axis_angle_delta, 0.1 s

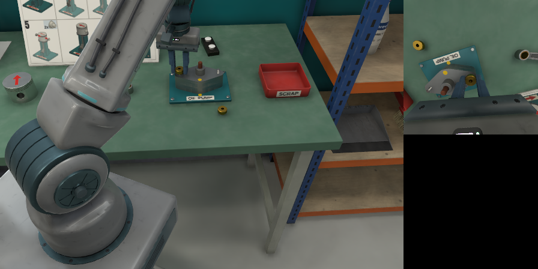R 564 54 74, 0 0 -100, -24 97 0, 24. Base. Camera -134 -303 625, 64 26 -73, 38 -92 0

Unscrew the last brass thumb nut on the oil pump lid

position: 0.0 -0.2 0.1; rotation: -0.04 -0.02 -1.00 0.5; gripper: 3.9
base: 0.0 0.0 0.0
